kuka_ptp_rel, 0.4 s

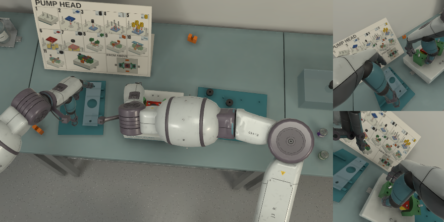R joints 148 14 -104 107 72 -77 95, 699 162 110, -1 -1 -100, 100 3 -1, 61, tips 21 17 153, 34 98 154, 10 99 154. L joints -13 104 59 116 96 -56 29, 682 338 155, -5 -20 -98, -97 24 0, 85, tips 21 14 152, 22 -129 153, 9 -54 93. Torso joints 292. Base. Camera 250 21 1437, 32 2 -95, 8 -100 1

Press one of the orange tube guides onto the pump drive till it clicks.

R: PTP_REL {A1 1.08, A2 1.36, A3 1.70, A4 0.19, A5 1.68, A6 -0.78, A7 -1.56}
L: PTP_REL {A1 2.77, A2 -4.37, A3 -1.51, A4 4.15, A5 -9.93, A6 -4.77, A7 12.03}
L: GRIP(66.8)
L: SET_thumb({thumb_x 0.1, thumb_y -12.0, thumb_z 1.4})
L: SET_index({index_x 0.5, index_y 10.5, index_z 2.1})
